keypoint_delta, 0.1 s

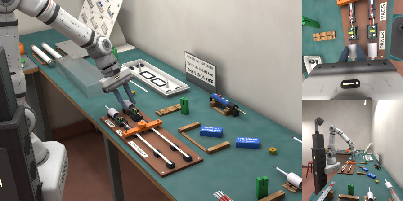R -139 709 1460, 37 92 -16, -84 25 -48, 26. Base. Camera 761, -4 43 90, 100 8 0

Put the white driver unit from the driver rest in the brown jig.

R501508501477507487521494512 B500500500
